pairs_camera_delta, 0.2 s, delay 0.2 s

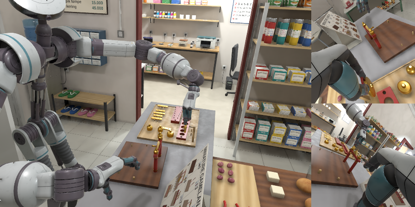R -129 293 866, 30 66 69, 60 -69 41, 119, tips 21 -14 152, 30 130 154, 6 130 154. L 176 97 1303, -4 91 41, 22 -39 89, 6, tips 21 -40 153, 24 -77 154, 9 -56 79. Base. Camera 1620, 4 -91 -41

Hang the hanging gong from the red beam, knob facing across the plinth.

R: position x=-1 y=+0 z=+0 thumb thumb_x=+0 thumb_y=+0 thumb_z=+0 index index_x=+0 index_y=+0 index_z=+0 middle middle_x=+0 middle_y=+0 middle_z=+0 | L: position x=-32 y=-43 z=-60 rotation rx=+0.0 ry=-0.5 rz=-0.3 grip=-6 thumb thumb_x=+1 thumb_y=-13 thumb_z=-4 index index_x=+2 index_y=+12 index_z=-4 middle middle_x=+0 middle_y=+0 middle_z=+0 | base forward=+0 left=+0 turn_left=+0.0
